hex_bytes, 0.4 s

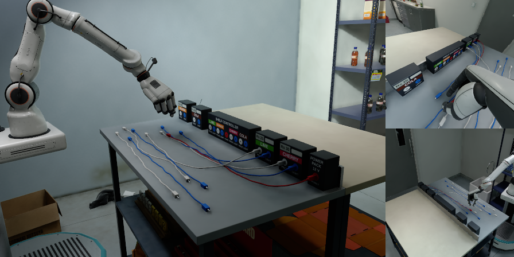R -130 376 1583, 14 91 38, 73 16 -66, 6, tips 21 46 177, 22 86 178, 9 62 106, -14 57 94, -31 55 84. Base. Camera 492, -1 28 96, 100 4 0

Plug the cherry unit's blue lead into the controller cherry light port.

81B89C83592B79960CF38800800800800800800800800800800800800800800800800800800
